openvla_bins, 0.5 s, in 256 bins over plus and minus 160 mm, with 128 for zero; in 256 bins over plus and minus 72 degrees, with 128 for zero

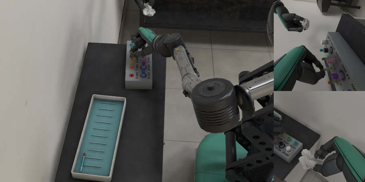R 29 -310 1392, 5 89 46, -99 11 -10, 9, tips 13 28 126, 25 54 126, 7 51 127, -10 43 57, -22 42 51. L -13 -134 1290, -73 39 57, -1 82 -57, 0, tips 15 -35 124, 16 -53 126, 6 -45 65, -10 -42 57, -22 -41 52. Base. Camera 960, 0 -66 -75

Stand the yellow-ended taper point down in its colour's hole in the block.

128 128 128 128 128 128 0 128 128 128 128 128 128 128 128 128 128 128 128 128 128 128 128 135 136 128 128 128 0 128 128 128 128 128 128 128 128 128 128 128 128 128 128 128 128 128 128
